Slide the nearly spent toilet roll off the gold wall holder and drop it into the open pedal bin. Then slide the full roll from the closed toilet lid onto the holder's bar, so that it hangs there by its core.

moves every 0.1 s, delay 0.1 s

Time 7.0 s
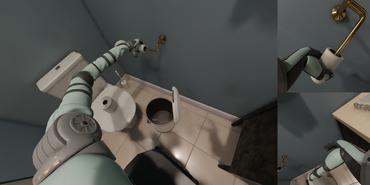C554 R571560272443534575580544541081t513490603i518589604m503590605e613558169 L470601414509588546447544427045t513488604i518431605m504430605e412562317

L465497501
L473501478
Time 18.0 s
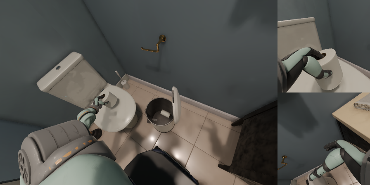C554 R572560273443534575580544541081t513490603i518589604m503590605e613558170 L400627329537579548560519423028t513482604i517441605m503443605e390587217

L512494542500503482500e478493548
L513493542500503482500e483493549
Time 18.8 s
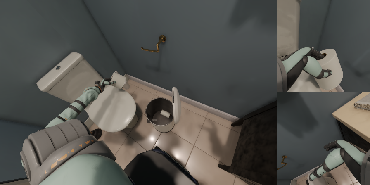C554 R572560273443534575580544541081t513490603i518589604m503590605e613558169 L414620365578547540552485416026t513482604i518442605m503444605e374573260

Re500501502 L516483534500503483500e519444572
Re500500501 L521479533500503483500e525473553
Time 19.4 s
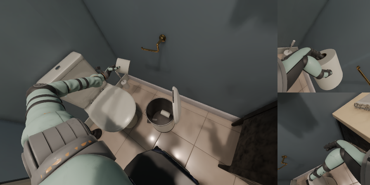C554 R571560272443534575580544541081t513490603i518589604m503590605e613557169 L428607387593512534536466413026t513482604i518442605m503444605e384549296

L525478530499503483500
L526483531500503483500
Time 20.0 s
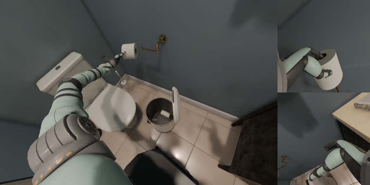C554 R571560272443534575580544541081t513490603i518589604m503590605e613557169 L445596407594478527515456412026t513482604i518442605m503444605e400562310

hold
L501498498
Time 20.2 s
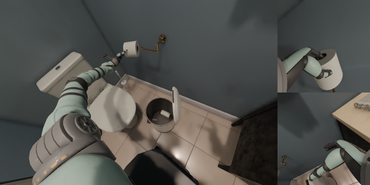C554 R571560272443534575580544541081t513490603i518589604m503590605e613557169 L447596410593475526513455412026t513482604i518442605m503445605e404564312

hold
L500498498500500499500
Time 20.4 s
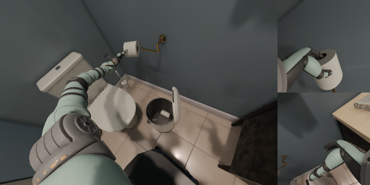C554 R571560272443534575580544541081t513490603i518589604m503590605e613557169 L447596410593475527513455412026t513482604i518442605m503445605e404564312

L500497498
L503498499500500499500
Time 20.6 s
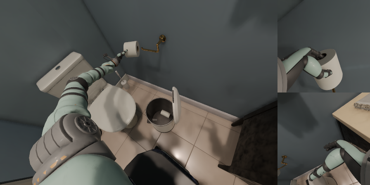C554 R571560272443534575580544541081t513490603i518589604m503590605e613557169 L447596410593475527513455412026t513482604i518442605m503445605e404564312

L508499500499501498500
L513499499498502497500
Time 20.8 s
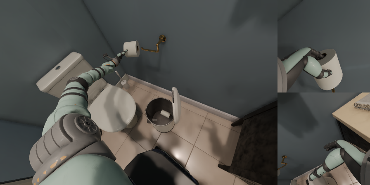C554 R571560272443534575580544541081t513490603i518589604m503590605e613557169 L448596410593474527513455412026t513482604i518442605m503445605e404564312

L517498497498503499500
L520496495499505501500
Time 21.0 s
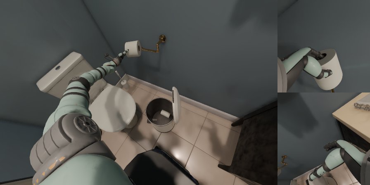C554 R571560272443534575580544541081t513490603i518589604m503590605e613557169 L451597410593473526510453412026t513482604i518442605m503445605e406565313

L522495493501507503500
L521495493502507504500
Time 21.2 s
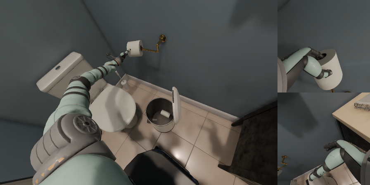C554 R571560272443534575580544541081t513490603i518589604m503590605e613557169 L455596410594474523508452413026t513482604i518442605m503445605e407565313

L519496494502507504500
L517497494502508505500
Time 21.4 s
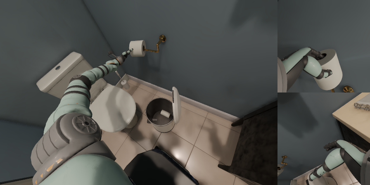C554 R571560272443534575580544541081t513490603i518589604m503590605e613557169 L460596408596476517504453412026t513482604i518442605m503445605e408564314

L516498494502508505500
L514499494502507504500
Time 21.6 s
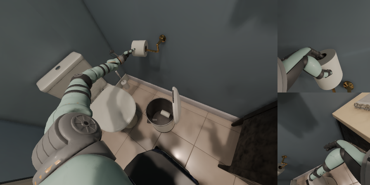C554 R571560272443534575580544541081t513490603i518589604m503590605e613557169 L464596407597480511501455411026t513482604i518442605m503445605e410563316

L513500494502506504500
L510499495501504503500
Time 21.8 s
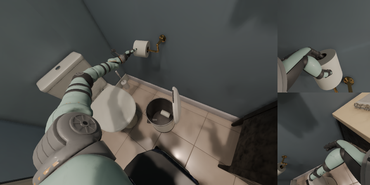C554 R571560272443534575580544541081t513490603i518589604m503590605e613557169 L467597406598483505497456410026t513482604i518442605m503445605e411563317

L505498497501502501500
hold
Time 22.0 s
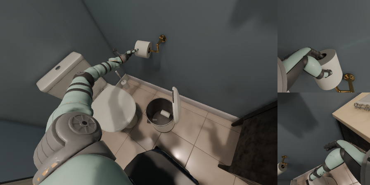C554 R571560272443534575580544541081t513490603i518589604m503590605e613557169 L470597405599485502495456410026t513482604i518442605m503445605e412563317

hold
hold
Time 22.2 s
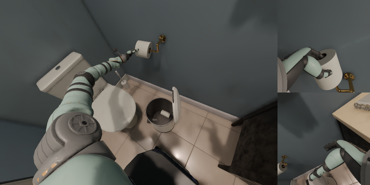C554 R571560272443534575580544541081t513490603i518589604m503590605e613557169 L470597405599485501495457410026t513482604i518442605m503445605e413563317

hold
L500497497
L500496496
hold
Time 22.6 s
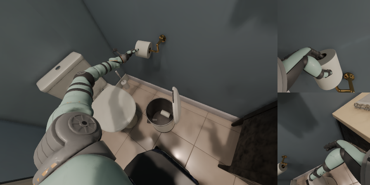C554 R571560272443534575580544541081t513490603i518589604m503590605e613557169 L470597405599485501495457410026t513482604i518442605m503445605e412563317

hold
hold
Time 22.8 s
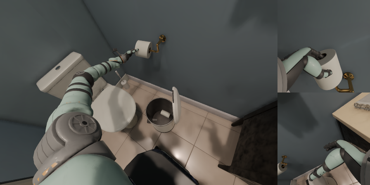C554 R571560272443534575580544541081t513490603i518589604m503590605e613557169 L470597405599485501495457410026t513482604i518442605m503445605e412563317

Lt501487497i500508498m500504498
Lt500499500i500501500m500501500
L500498498500500500500t500501500i500499500m500499500
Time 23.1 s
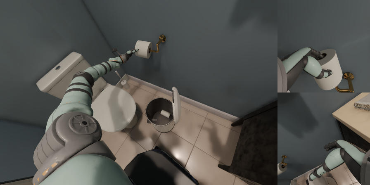C554 R571560272443534575580544541081t513490603i518589604m503590605e613557169 L470597405599485501495457410026t513482604i518442605m503444605e412563317

Lt500501500i500499500m500498500
Lt500501500i500498500m500498500
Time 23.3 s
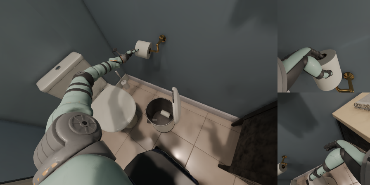C554 R571560272443534575580544541081t513490603i518589604m503590605e613557169 L470597405599485501495457410029t513484605i517441605m503444605e412563317

Lt500502500i500498500m500497500
Lt500506500i500493500m500489500
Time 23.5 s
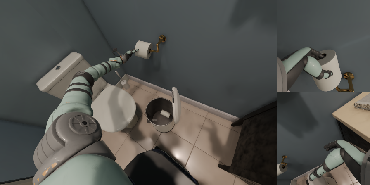C554 R571560272443534575580544541081t513490603i518589604m503590605e613557169 L470597405599485501495457410032t513485605i517439605m503442605e412563317

Lt500506500i501492500m500488500
Lt500503500m500492500
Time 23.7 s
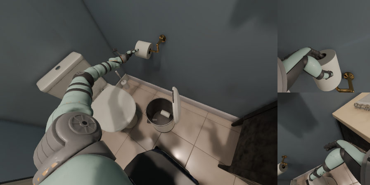C554 R571560272443534575580544541081t513490603i518589604m503590605e613557169 L470597405599485501495457410037t513487605i517437606m503439606e412563317

Lt500499500i500499500m500499500
L497498500500499500500
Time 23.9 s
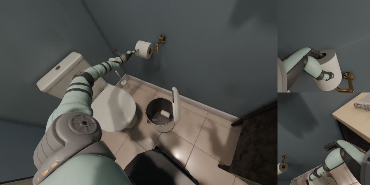C554 R571560272443534575580544541081t513490603i518589604m503590605e613557169 L470597405599485501495457410046t513490605i518431606m503431606e412563317

L490498502500497500500i500502500
L485498503500496500500
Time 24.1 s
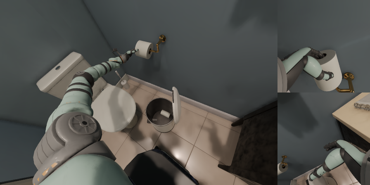C554 R571560272443534575580544541081t513490603i518589604m503590605e613557169 L469597405599485502495457410045t513489605i518432606m503432606e412563317

L482499504500495500500
L482499501500495500500
